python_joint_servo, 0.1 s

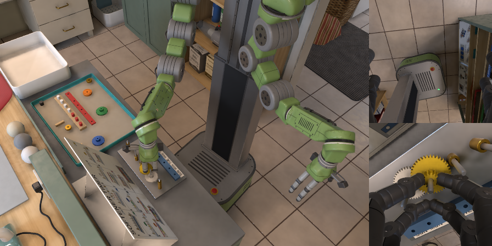R joints -29 22 37 42 136 126 -65, 549 59 52, 0 0 -100, -64 -76 0, 10, tips 18 -13 146, 18 14 146, -18 4 146, -18 -6 145. L joints 65 -23 84 53 118 150 -144, 245 556 125, 0 0 -100, 96 -29 0, 126, tips 18 74 147, 18 -74 147, -18 -74 147, -18 74 147. Torso joints 788. Base. Camera 975 592 1135, -48 -42 -77, -68 74 2
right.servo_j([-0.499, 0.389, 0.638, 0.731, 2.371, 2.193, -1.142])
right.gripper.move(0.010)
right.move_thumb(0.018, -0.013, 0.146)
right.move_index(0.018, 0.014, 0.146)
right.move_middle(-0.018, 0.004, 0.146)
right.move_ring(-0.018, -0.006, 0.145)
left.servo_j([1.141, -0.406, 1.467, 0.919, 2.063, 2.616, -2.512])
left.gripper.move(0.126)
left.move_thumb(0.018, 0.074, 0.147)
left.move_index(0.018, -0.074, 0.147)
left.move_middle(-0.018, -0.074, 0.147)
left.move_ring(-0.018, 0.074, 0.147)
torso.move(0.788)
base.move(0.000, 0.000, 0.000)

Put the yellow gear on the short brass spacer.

right.servo_j([-0.500, 0.390, 0.620, 0.735, 2.386, 2.168, -1.126])
right.gripper.move(0.000)
right.move_thumb(0.018, -0.002, 0.141)
right.move_index(0.018, -0.002, 0.139)
right.move_middle(-0.018, -0.010, 0.139)
right.move_ring(-0.018, 0.008, 0.138)
